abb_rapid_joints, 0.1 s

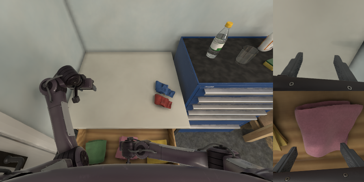R joints 20 15 -85 81 -8 -65 93, 316 34 691, 31 0 -95, 1 100 0, 91. L joints 16 -3 22 97 -68 -91 46, 551 272 941, 37 0 -93, 0 100 0, 66. Torso joints 817. Base. Head 0 54. Camera 127 1 1518, 58 0 -81, 0 -100 0
T_ROB_R: MoveAbsJ [20.3,15.2,-85.5,80.5,-7.7,-65.4,93.1], vmax, fine, tool0;
T_ROB_R: g_MoveTo 91.2;
T_ROB_L: MoveAbsJ [16.2,-3.3,22.4,96.7,-68.2,-91.0,45.5], vmax, fine, tool0;
T_ROB_L: g_MoveTo 65.6;
Set_torso [817.5];
Set_base [0.0,0.0,0.0];
Set_head [0.0,54.4];

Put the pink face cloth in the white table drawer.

T_ROB_R: MoveAbsJ [20.3,15.2,-85.0,80.4,-8.1,-65.4,92.9], vmax, fine, tool0;
T_ROB_R: g_MoveTo 58.4;
Set_base [0.0,-0.1,0.0];
